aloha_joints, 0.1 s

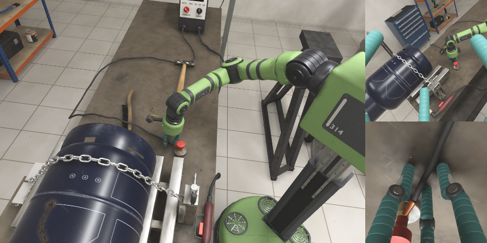R joints -10 57 4 97 -128 83 22, 366 -487 896, 8 -7 -99, -31 -95 4, 32. L joints 68 44 -7 122 -59 68 5, 336 83 1503, 9 -99 -7, -99 -9 8, 102. Torso joints 861. Camera 776 39 1765, -45 -50 -74, -78 62 6
[1.191, 0.762, -0.131, 2.128, -1.024, 1.178, 0.094, 1.00, -0.177, 0.990, 0.069, 1.699, -2.231, 1.445, 0.385, 0.31, 0.861]

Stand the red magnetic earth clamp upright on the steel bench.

[1.190, 0.763, -0.130, 2.128, -1.024, 1.178, 0.094, 1.00, -0.174, 0.993, 0.069, 1.698, -2.225, 1.452, 0.384, 0.31, 0.861]
